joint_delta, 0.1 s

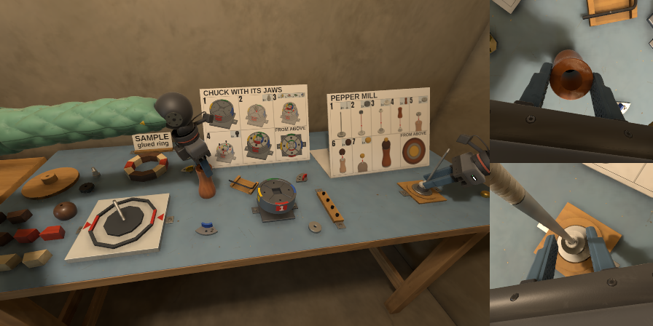R joints 52 71 -49 100 -75 68 135, 777 -462 902, 26 56 -79, 91 -42 0, 38. L joints 93 65 -89 130 -94 78 -155, 626 249 957, 20 -16 -97, -64 -77 -1, 49. Torso joints 579. Base. Head 12 36. Camera 146 17 1354, 79 17 -59, 21 -98 0

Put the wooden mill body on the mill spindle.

R502507504500507505497500 L509498509499514511500490 B500500500
